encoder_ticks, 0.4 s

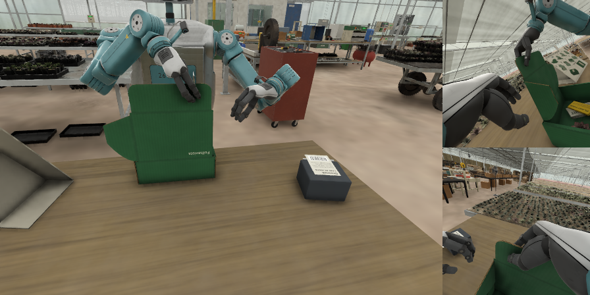R joints 78 4 -45 84 40 -84 66, 596 67 1106, 0 53 -85, 100 1 0, 0, tips 15 39 124, 20 50 124, 1 50 125. L joints 39 31 -3 97 84 -71 -22, 560 201 1027, 18 -58 -79, -65 53 -54, 36, tips 15 -22 124, 21 -73 126, 4 -73 126. Torso joints 287. Base. Camera 1201 30 1287, -86 16 -49, 17 99 3
2937,2088,1542,3008,2505,1093,2801,0,15,39,124,20,50,124,1,50,125,2492,2399,2018,3156,3000,1245,1793,36,15,-22,124,21,-73,126,4,-73,126,287,0,0,2048

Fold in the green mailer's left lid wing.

2940,2087,1543,3006,2506,1089,2802,0,14,65,111,19,35,117,5,38,118,2549,2423,1994,3182,2885,1209,2050,36,15,-22,124,21,-72,125,4,-73,126,288,0,0,2048
